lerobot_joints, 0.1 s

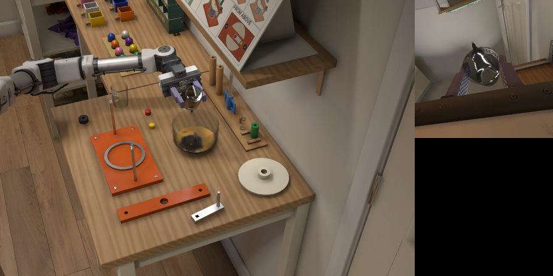R joints -64 65 82 86 24 73 90, 757 -26 178, -3 -100 5, 100 -3 8, 50. Torso joints 665. Base. Camera 347 -1037 1028, 30 68 -67, 92 -40 2
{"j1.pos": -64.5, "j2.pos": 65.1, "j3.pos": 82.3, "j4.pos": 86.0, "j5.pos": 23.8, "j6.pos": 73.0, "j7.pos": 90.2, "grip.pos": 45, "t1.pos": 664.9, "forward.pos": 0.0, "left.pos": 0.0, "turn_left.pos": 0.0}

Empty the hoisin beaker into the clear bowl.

{"j1.pos": -66.7, "j2.pos": 70.4, "j3.pos": 85.5, "j4.pos": 91.8, "j5.pos": 32.5, "j6.pos": 66.3, "j7.pos": 91.6, "grip.pos": 37, "t1.pos": 665.1, "forward.pos": -0.1, "left.pos": 0.0, "turn_left.pos": 0.0}
